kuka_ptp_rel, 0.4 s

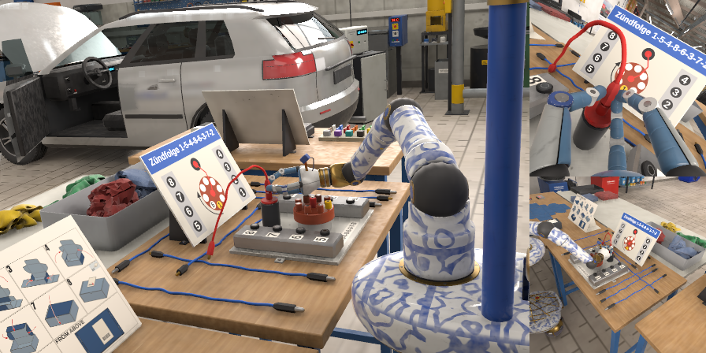R joints 70 70 23 71 77 67 -45, 603 -375 957, 92 38 -7, 38 -92 -6, 9, tips 0 -27 145, 6 0 147, -4 0 147. Torso joints 543. Base. Camera -95 1100 1496, 42 -86 -30, -91 -41 -9

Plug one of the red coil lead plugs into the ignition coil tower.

PTP_REL {A1 0.72, A2 -0.97, A3 0.00, A4 1.10, A5 -0.07, A6 0.35, A7 -0.21}
GRIP(12.9)
SET_thumb({thumb_x 0.0, thumb_y -15.0, thumb_z 4.5})
SET_index({index_x 21.5, index_y 10.3, index_z 12.2})
SET_middle({middle_x -20.8, middle_y 10.3, middle_z 12.4})
